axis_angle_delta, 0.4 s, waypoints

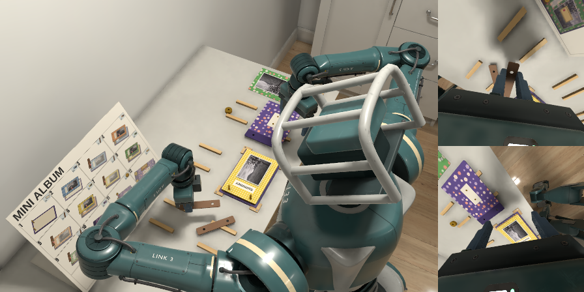R 340 -264 157, 0 0 -100, -99 14 0, 84. L 388 119 79, -5 -5 -100, 76 -66 0, 21. Base. Camera -154 524 1149, 46 -44 -77, -70 -71 0

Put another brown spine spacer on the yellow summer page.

right position: -1.0 -6.3 2.8; rotation: -0.03 -0.02 -1.00 10.6
left position: -2.5 -8.5 -0.7; rotation: 0.07 -0.11 -0.99 27.3; gripper: 0.0
base: 0.0 0.0 0.0
